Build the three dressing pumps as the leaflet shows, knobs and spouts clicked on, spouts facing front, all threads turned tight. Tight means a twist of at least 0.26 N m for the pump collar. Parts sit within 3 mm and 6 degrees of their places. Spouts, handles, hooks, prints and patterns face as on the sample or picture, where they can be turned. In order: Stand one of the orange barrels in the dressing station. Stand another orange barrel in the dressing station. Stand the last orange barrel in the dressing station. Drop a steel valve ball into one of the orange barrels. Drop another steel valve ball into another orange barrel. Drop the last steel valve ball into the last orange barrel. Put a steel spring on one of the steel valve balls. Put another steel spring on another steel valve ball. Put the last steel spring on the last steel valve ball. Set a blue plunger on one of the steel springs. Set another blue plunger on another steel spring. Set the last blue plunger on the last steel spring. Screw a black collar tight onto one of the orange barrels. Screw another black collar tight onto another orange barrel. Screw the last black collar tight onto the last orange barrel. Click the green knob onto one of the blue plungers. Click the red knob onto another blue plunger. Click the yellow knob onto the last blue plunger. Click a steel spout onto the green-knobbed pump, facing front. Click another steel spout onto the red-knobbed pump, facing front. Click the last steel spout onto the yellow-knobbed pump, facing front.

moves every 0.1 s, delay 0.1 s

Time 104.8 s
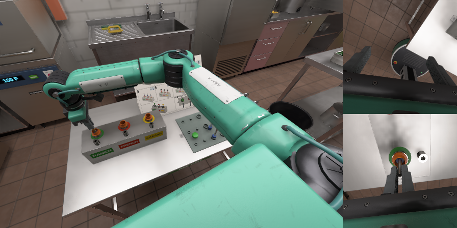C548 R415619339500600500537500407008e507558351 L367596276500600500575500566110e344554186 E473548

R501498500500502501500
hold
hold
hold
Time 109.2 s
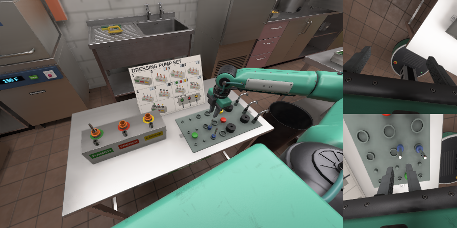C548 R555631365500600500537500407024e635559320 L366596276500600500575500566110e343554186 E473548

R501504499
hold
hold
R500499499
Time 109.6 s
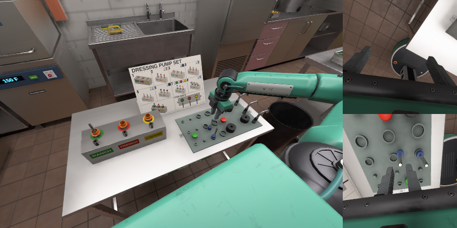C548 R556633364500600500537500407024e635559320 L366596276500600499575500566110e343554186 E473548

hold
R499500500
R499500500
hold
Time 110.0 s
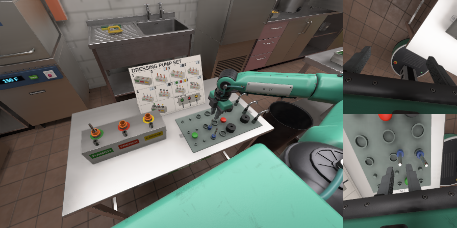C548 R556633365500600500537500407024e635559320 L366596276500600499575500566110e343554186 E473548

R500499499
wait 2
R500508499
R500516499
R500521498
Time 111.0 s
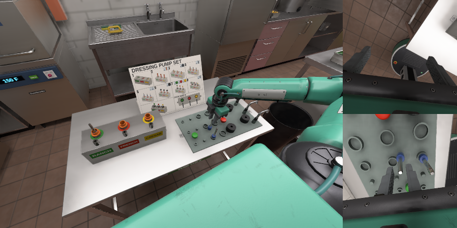C548 R556644365500600500536500407024e633561323 L366596276500600499575500566110e343554186 E473548

R500500499
hold
R500500499500499500484
hold
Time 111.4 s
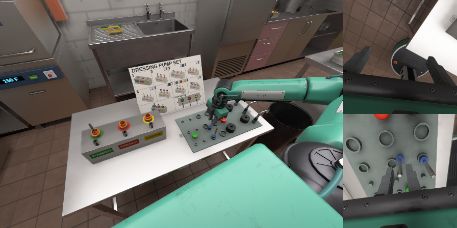C548 R556645364500600500537500407024e633560323 L366596276500600499575500566110e343554186 E473548

hold
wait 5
R501498499
hold
hold
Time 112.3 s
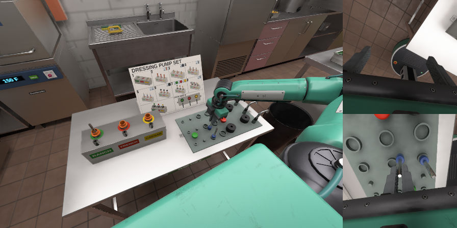C548 R556645365500600500537500407008e633560323 L366596276500600499575500566110e343554186 E473548

hold
R500488499
R498476499
R485469497
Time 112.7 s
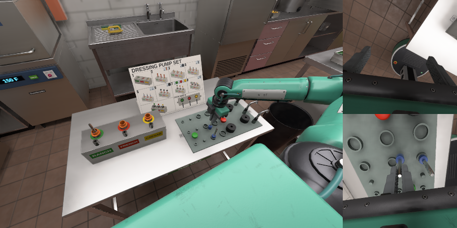C548 R556640364500600500537500407008e634560322 L366596276500600499575500566110e343554186 E473548

R470467495
R457470494
R450474493e469496535
R448477492
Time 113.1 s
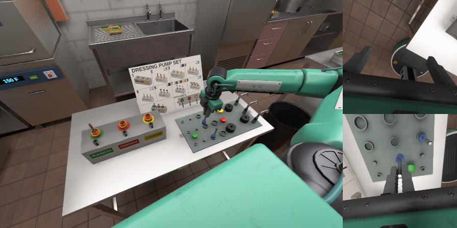C548 R539628363500600500537500407008e625559332 L366596276500600499575500566110e343554186 E473548

R448477492
R448478491
R448477492
R449477492e453491529
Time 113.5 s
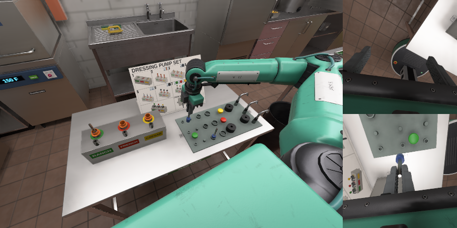C548 R517619360501600500537500407008e608557346 L367596276500600499575500566110e343554186 E473548

R449477492e451489527
R448479491e449489524 Le499503502
R447480492e448489521
R448481492 Le500502503
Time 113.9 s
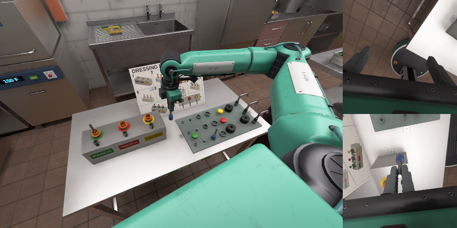C548 R495609357501600500537500407008e587551357 L367596276500600499575500566110e343554186 E473548

R447482492
R446486492
R446489492
R446489492
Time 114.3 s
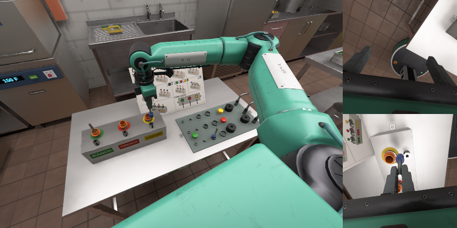C548 R472604354501600500537499407008e563548362 L367596276500600499575500566110e344554186 E473548

R446490492
R447490492
R451492492
R465502494
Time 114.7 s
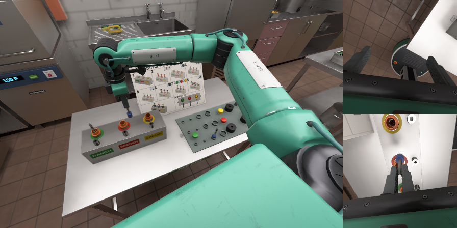C548 R449600351501600500537499407008e540546361 L367596276500600499575500566110e344554186 E473548

R482512497
R495511499
hold
hold
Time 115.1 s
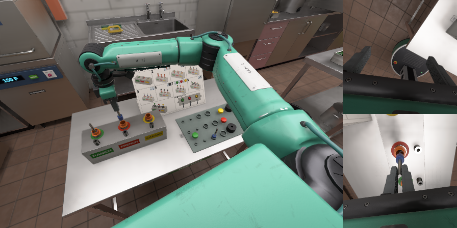C548 R444604351500600500537499407008e535548361 L367596276500600499575500566110e344554186 E473548

R502499500
hold
hold
hold
R503499500
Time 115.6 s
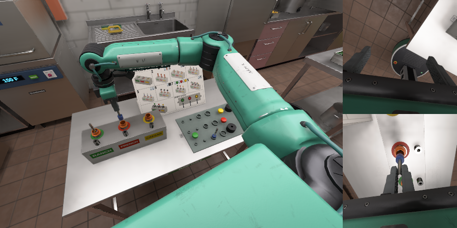C548 R444604351500600500537500407008e536548361 L367596276500600500575500566110e344554186 E473548

hold
hold
hold
R501506499
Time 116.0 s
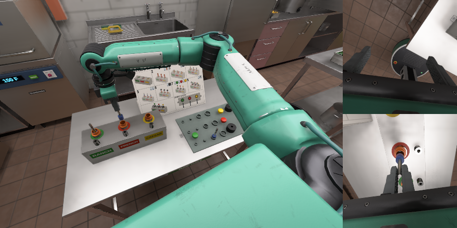C548 R444604351500600500537500407008e536548361 L367596276500600500575500566110e344554186 E473548

R500513499
R500515499
R501513500
R502513500
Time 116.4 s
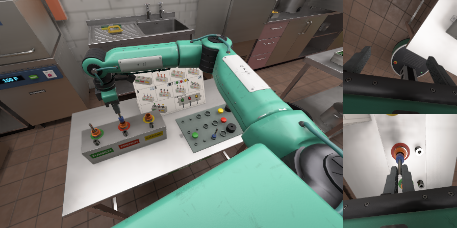C548 R444609351500600500537500407008e535552361 L367596276500600500575500566110e344554186 E473548

R502514499
R501518499
R501521499
R502520499
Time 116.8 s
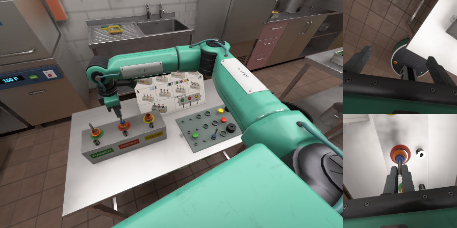C548 R444616351500600500537500407008e535555361 L367596276500600500575500566110e344554186 E473548

R502517499
R502510499
hold
R501503500
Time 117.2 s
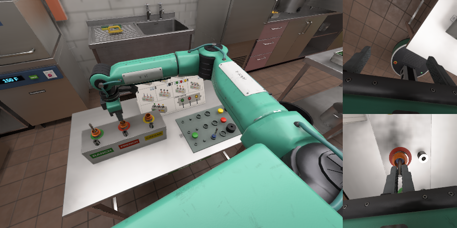C548 R443620351500600500537500407008e535557362 L367596276500600500575500566110e344554187 E473548

R501499500
R501498500
hold
R502498499
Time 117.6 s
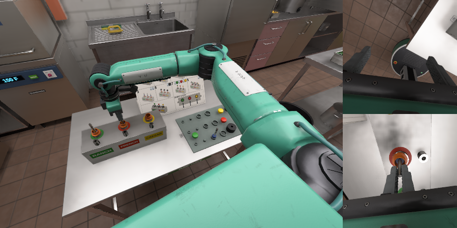C548 R444619351501600500537499407008e535557361 L367596276500600499575500566110e344554186 E473548

hold
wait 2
R501498500
hold
R501498499
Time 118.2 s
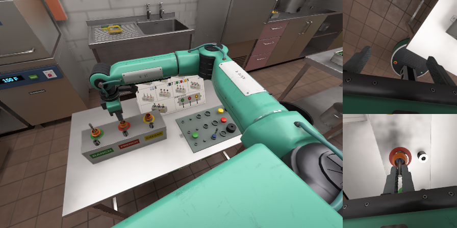C548 R444619351500600500537500407008e535557361 L367596276500600500575500566110e344554186 E473548

hold
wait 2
R502500499500502500500
hold
R502500499500502501500
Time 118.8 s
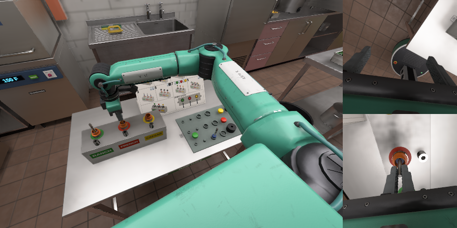C548 R444619350501600500536500407008e535557361 L367596276500600500575500566110e344554186 E473548

hold
hold
hold
R501499500500500500510
hold
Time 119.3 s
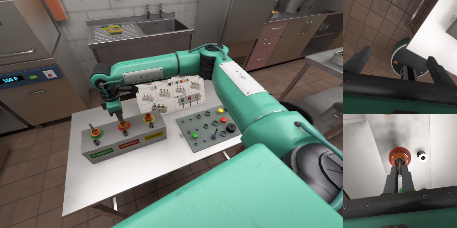C548 R444619350500600500535500406008e536557361 L367596276500600500575500566110e344554186 E473548

R501499499
hold
hold
hold
R502488500
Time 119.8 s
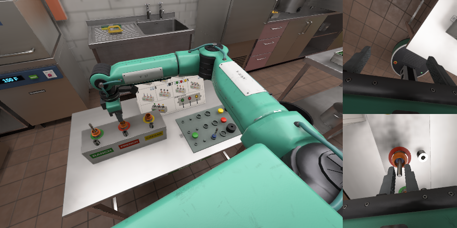C548 R444619350500600500535500406018e535557361 L367596276500600500575500566110e344554186 E473548

R505478500
R519476499
R536482499e531488504
R549492501
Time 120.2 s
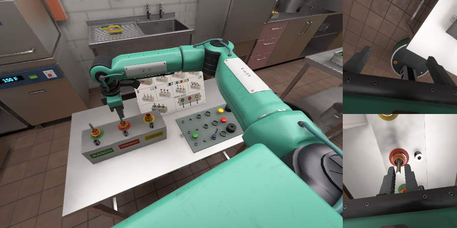C548 R451611350500600500535500406018e543552362 L367596276500600500575500566110e344554186 E473548

R555503500500499500503
R556509500
R556509500
R555509500
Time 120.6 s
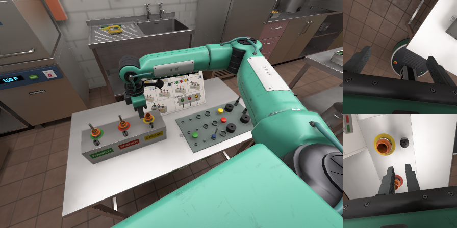C548 R474614350499600500536501407021e565553362 L367596276500600500575500566110e344554186 E473548

R556509500
R557509500
R556508500e554502483
R556509500e553502480
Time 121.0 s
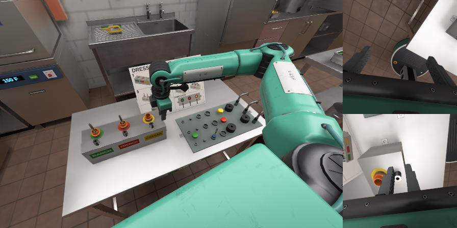C548 R497617350499600500536500407021e589555356 L367596276500600500575500566110e344554186 E473548

R555508500500499499503e552503477
R556509500e552504472
R555509500e552504468
R555508500e550503464
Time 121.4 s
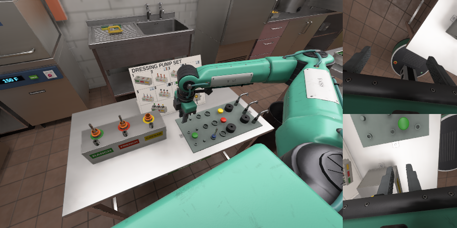C548 R520622350500600500536500407024e612557344 L367596276500600500575500566110e343554186 E473548

R555508500e547502461
R556509500e545501457
R555509500
R554510500
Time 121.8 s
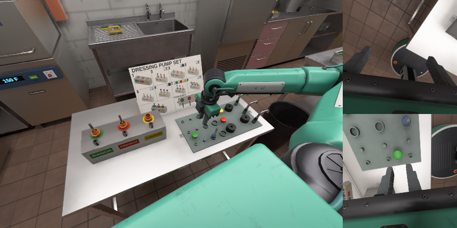C548 R540625350500600500537500407024e627557330 L366596276500600500575500566110e343554186 E473548

R550511500
R535515500500499500500
R518517500
R506512500
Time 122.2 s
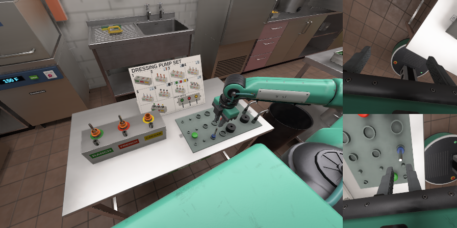C548 R558631350500600500537500407024e640558313 L366596276500600500575500566110e343554187 E473548

R501504500
hold
hold
hold
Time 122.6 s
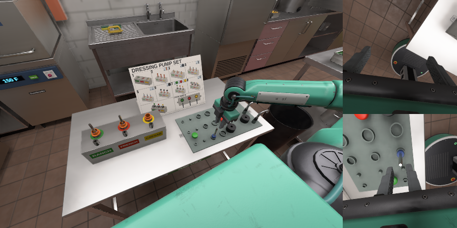C548 R559633350500600500537500407024e640558312 L366596276500600499575500566110e343554186 E473548

hold
R499500499
hold
hold
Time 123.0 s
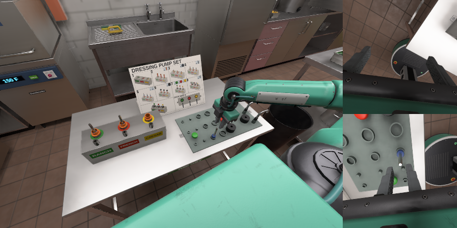C548 R558633350500600500537500407024e640558312 L366596276500600499575500566110e343554186 E473548

R500499499
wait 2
R500508499
R500517499
R500521499
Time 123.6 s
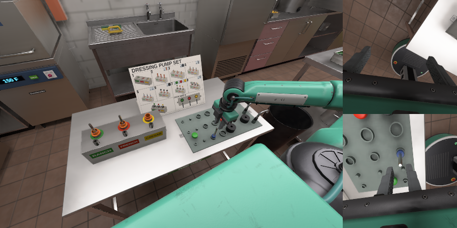C548 R558637350500600500537500407024e639558313 L366596276500600500575500566110e343554186 E473548

R500520499
R500516499
R500512499
hold
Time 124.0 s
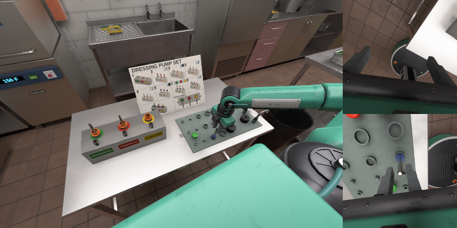C548 R558644350500600500537500407024e638559315 L366596276500600499575500566110e343554186 E473548

R501501499
hold
R500499499500500500484
hold
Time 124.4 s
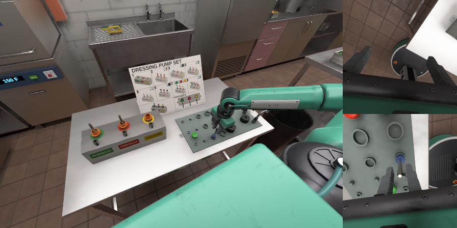C548 R558645350500600500537500407014e638559315 L366596276500600499575500566110e343554186 E473548

R500499499
R500499499500500500497
hold
hold
hold
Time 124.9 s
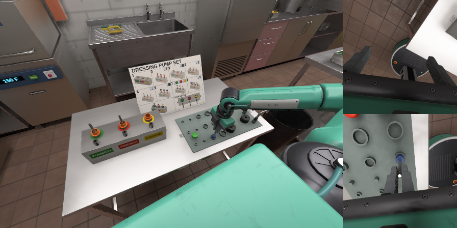C548 R558645350500600500537500407008e638559315 L366596276500600499575500566110e343554186 E473548

R501488499
R498477499
R486470501
R471468503
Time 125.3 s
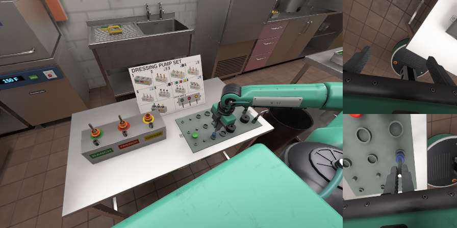C548 R556637351500600500537500407008e638559316 L366596276500600500575500566110e343554187 E473548

R458471505
R451475506e467497544
R449477506e461494545
R449478505
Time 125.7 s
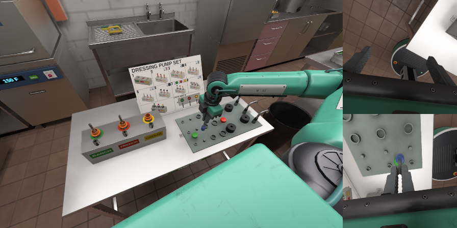C548 R537626353500600500537500407008e625558332 L366596276500600499575500566110e343554186 E473548

R449478504
R449477505
R450478505
R448478506e450489530
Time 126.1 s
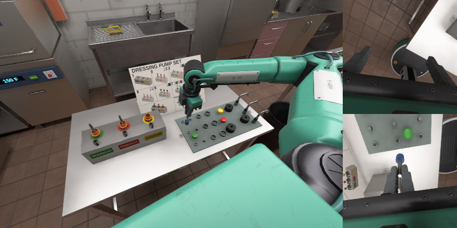C548 R515617356500600500537500407008e606556348 L367596276500600499575500566110e343554186 E473548

R449478506e450486526
R449477506
R450478505
R449477505
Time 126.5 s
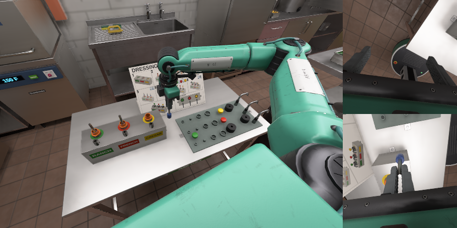C548 R493607359500600500537499407008e585550357 L367596276500600499575500566110e344554186 E473548

R450479505
R453482505
R467495504
R483507502
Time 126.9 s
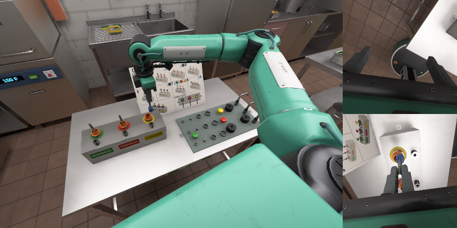C548 R474601362501600500538499407008e566547362 L367596276500600499575500566110e344554186 E473548

R495509501
hold
hold
hold
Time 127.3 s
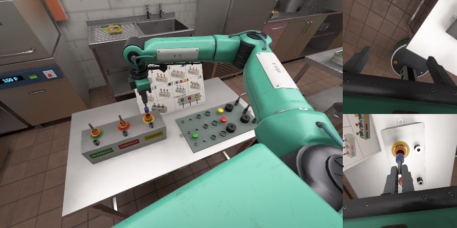C548 R472604362500600500537500407008e564548362 L367596276500600500575500566110e344554186 E473548

hold
hold
R502500499
R503500499
hold
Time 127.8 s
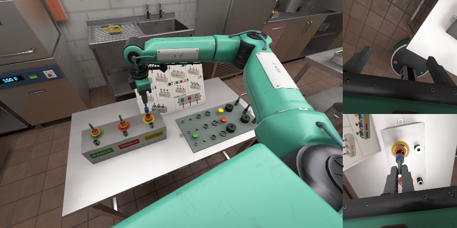C548 R472604362500600500537500407008e565548362 L367596276500600500575500566110e344554186 E473548

hold
hold
R501506500
R501513500500501499500
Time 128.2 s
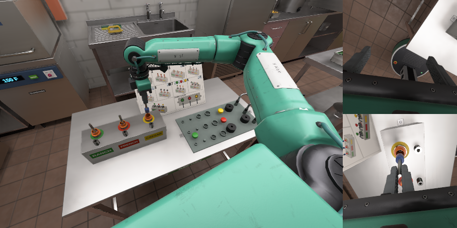C548 R472605362500600500537500407008e565549362 L367596276500600500575500566110e344554186 E473548

R501515499
R501512499
R501512499
R502515499e498504500
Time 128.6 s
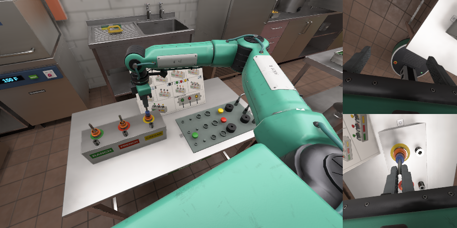C548 R472610362501600500537499407008e564551362 L367596276500600500575500566110e344554186 E473548

R502519499 Le499501501
R502521500e498511501
R502520500e498513501 Le500496503
R502519500
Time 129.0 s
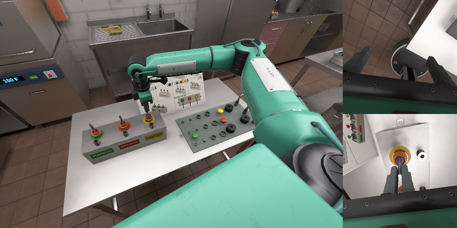C548 R472620362501600500537499407008e564556362 L367597276500600500575500566110e344554186 E473548

R502511500
hold
R502504500
R502500500
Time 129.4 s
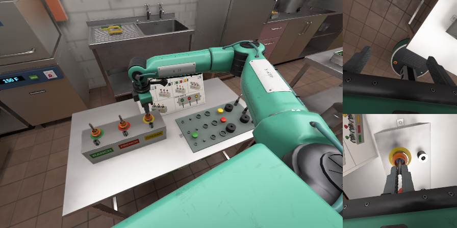C548 R472619362501600500537499407008e563555363 L367596276500600500575500566110e344554187 E473548

hold
R502499499
hold
hold
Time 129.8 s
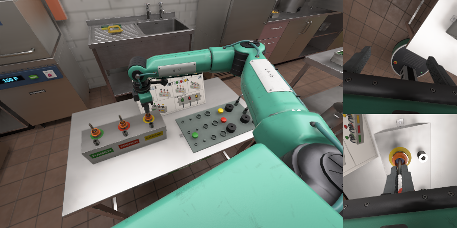C548 R472619362501600500537499407008e564555362 L367596276500600500575500566110e344554186 E473548

R501499500500499500511
hold
hold
hold
hold
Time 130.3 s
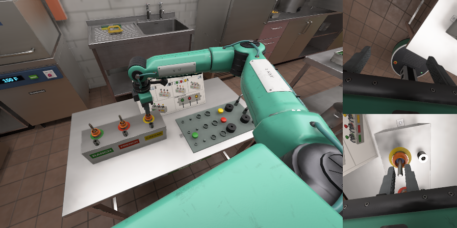C548 R472619362501600499537499407019e564555362 L367596276500600500575500566110e344554186 E473548

hold
R502488499
R505478500500500500503
R519478506500497500500
R536487512500493500504
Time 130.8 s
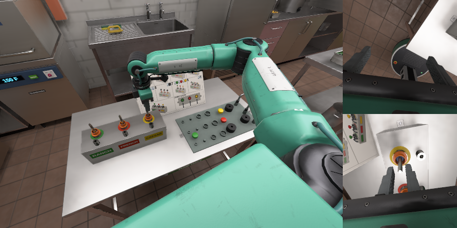C548 R475613363501600500539499408022e567552362 L367596276500600500575500566110e344554186 E473548

R549499517500490500500
R554509518500488500504
R554514518500487500500e547504486
R553515519500487500505
